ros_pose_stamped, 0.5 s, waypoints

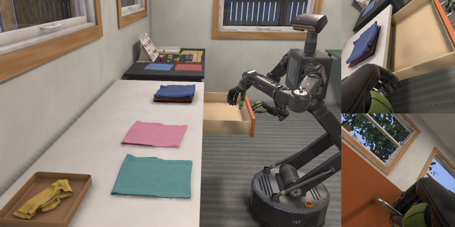R 266 -257 715, 93 -5 -36, 36 3 93, 0, tips 16 37 124, 22 51 125, 4 51 124, -12 53 122, -28 51 110. L 429 192 913, 7 3 -100, -40 91 0, 50, tips 15 -14 124, 21 -79 125, 4 -80 125, -12 -79 122, -27 -82 109. Base. Camera 608 1873 1534, 11 -92 -38, -99 -12 0
right_pose: {position: {x: 0.2658, y: -0.2566, z: 0.7151}, orientation: {x: 0.583, y: 0.582, z: 0.381, w: 0.420}}
right_gripper: {position: 0.0000}
right_thumb: {thumb_x: 0.0156, thumb_y: 0.0373, thumb_z: 0.1237}
right_index: {index_x: 0.0218, index_y: 0.0508, index_z: 0.1254}
right_middle: {middle_x: 0.0044, middle_y: 0.0507, middle_z: 0.1236}
right_ring: {ring_x: -0.0122, ring_y: 0.0530, ring_z: 0.1220}
right_little: {little_x: -0.0282, little_y: 0.0506, little_z: 0.1099}
left_pose: {position: {x: 0.4289, y: 0.1920, z: 0.9134}, orientation: {x: -0.207, y: 0.978, z: 0.010, w: 0.038}}
left_gripper: {position: 0.0504}
left_thumb: {thumb_x: 0.0153, thumb_y: -0.0141, thumb_z: 0.1242}
left_index: {index_x: 0.0211, index_y: -0.0793, index_z: 0.1251}
left_middle: {middle_x: 0.0044, middle_y: -0.0796, middle_z: 0.1248}
left_ring: {ring_x: -0.0120, ring_y: -0.0794, ring_z: 0.1220}
left_little: {little_x: -0.0272, little_y: -0.0816, little_z: 0.1093}
base: {forward: 0.0000, left: 0.0000, turn_left: 0.000}

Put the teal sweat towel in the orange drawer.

right_pose: {position: {x: 0.2654, y: -0.2564, z: 0.7151}, orientation: {x: 0.583, y: 0.583, z: 0.382, w: 0.418}}
right_gripper: {position: 0.0428}
right_thumb: {thumb_x: 0.0156, thumb_y: 0.0177, thumb_z: 0.1238}
right_index: {index_x: 0.0206, index_y: 0.0757, index_z: 0.1254}
right_middle: {middle_x: 0.0044, middle_y: 0.0746, middle_z: 0.1244}
right_ring: {ring_x: -0.0122, ring_y: 0.0757, ring_z: 0.1218}
right_little: {little_x: -0.0274, little_y: 0.0744, little_z: 0.1093}
left_pose: {position: {x: 0.4287, y: 0.1921, z: 0.9135}, orientation: {x: -0.207, y: 0.978, z: 0.010, w: 0.038}}
left_gripper: {position: 0.0503}
left_thumb: {thumb_x: 0.0150, thumb_y: -0.0139, thumb_z: 0.1242}
left_middle: {middle_x: 0.0044, middle_y: -0.0795, middle_z: 0.1247}
left_ring: {ring_x: -0.0120, ring_y: -0.0796, ring_z: 0.1220}
left_little: {little_x: -0.0276, little_y: -0.0815, little_z: 0.1093}
base: {forward: 0.0001, left: 0.0001, turn_left: 0.000}
